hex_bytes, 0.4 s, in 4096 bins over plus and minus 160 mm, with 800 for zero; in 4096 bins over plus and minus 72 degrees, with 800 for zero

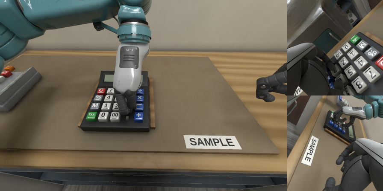R 255 167 131, 0 100 1, -93 0 36, 21, tips 17 22 106, 17 72 107, 6 44 74. L -35 222 186, 0 100 8, 4 -8 100, 13, tips 18 -26 106, 18 -66 107, 7 -43 70. Base. Head 11 47. Camera 1131, 0 73 68, 100 0 0

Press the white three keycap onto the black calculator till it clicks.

800800800800800800C848008008008008008008008008007FD8008467F1800801DD77FA7F37FD7F57E98068007FB813800800800800800
